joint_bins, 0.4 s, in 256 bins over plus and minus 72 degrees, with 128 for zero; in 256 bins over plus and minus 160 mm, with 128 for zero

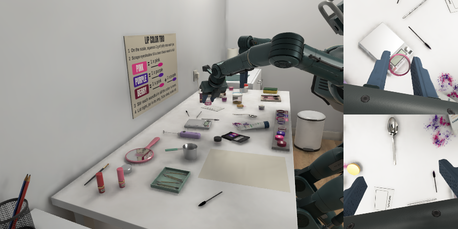R joints 107 30 -91 92 -75 97 -117, 468 -109 190, 0 0 -100, 0 100 0, 110. L joints 119 34 -128 88 -53 33 -16, 600 109 151, 41 -50 -77, -78 -63 0, 32. Torso joints 261. Base. Camera 296 1169 458, 40 -86 -32, -91 -41 -5

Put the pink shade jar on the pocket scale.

128 128 128 128 128 128 128 255 107 102 130 96 100 123 176 0 128 128 128 128
